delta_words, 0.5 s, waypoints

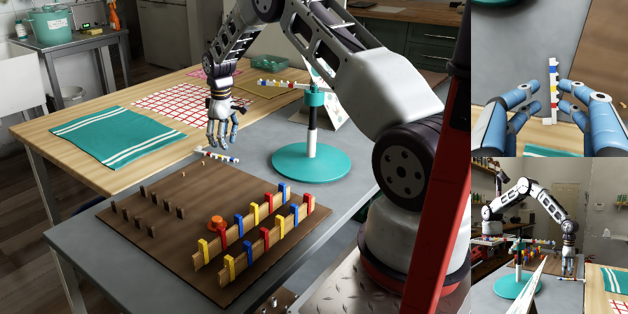R -59 578 1131, 0 100 3, -48 3 -88, 26, tips 18 -21 147, 18 21 147, -18 21 147, -18 -21 147. Base. Camera 1499, -2 49 87, 100 4 0

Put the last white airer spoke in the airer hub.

R right 6 down 11 near 9 tipnear 2 ccw 1 close 2t500501500i500499500m500498500r500501500 B500500500
